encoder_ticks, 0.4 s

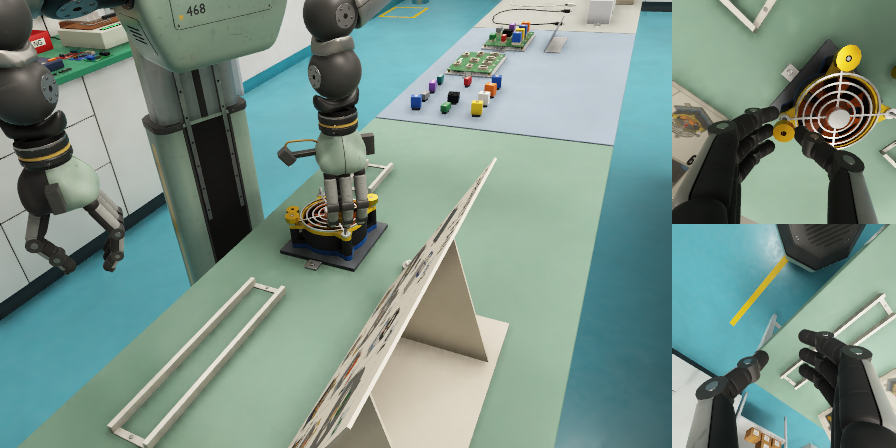R joints 121 80 -124 130 -84 2 66, 366 -385 162, -1 0 -100, 29 96 0, 35, tips 0 -27 145, 23 25 147, 0 25 147, -23 24 147. L joints 97 10 -109 103 -70 1 154, 449 -9 103, 1 -3 -100, -88 48 -2, 21, tips 0 20 145, 23 -15 146, 0 -19 147, -23 -17 147. Torso joints 758. Base. Camera 1059 -462 573, -68 49 -54, 62 78 -8
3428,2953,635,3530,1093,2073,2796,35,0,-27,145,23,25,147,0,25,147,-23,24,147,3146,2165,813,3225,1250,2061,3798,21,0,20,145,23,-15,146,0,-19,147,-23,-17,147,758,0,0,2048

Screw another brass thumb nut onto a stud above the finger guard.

3428,2954,635,3530,1093,2073,2795,34,0,-27,145,23,25,147,0,25,146,-23,24,146,3146,2150,807,3220,1241,2055,3808,6,0,17,144,23,-14,145,0,-14,146,-23,-16,146,758,0,0,2048
